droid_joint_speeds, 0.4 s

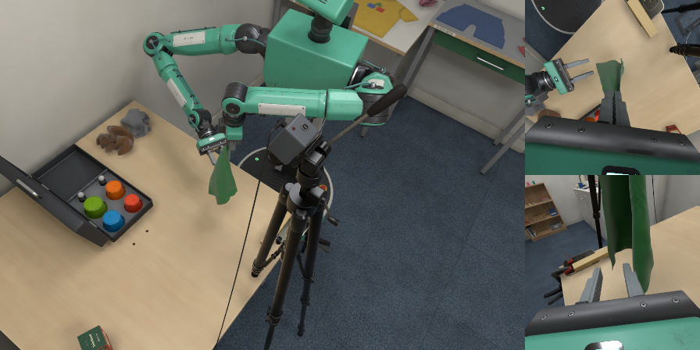R joints 34 69 -66 130 27 -9 -150, 476 -148 186, 54 78 -31, 82 -57 0, 34. L joints 122 5 -107 85 -57 80 13, 539 -87 410, 0 -1 -100, 87 50 0, 2. Torso joints 622. Base. Camera 1292 260 1418, -56 -17 -81, -43 90 11

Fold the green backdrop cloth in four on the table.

[0.03, -0.24, -0.02, -0.11, -0.06, -0.13, 0.00, 0.69, 0.00, 0.00, 0.00, 0.00, 0.00, 0.00, 0.00, 1.00, 0.000, 0.000, 0.000, 0.000]
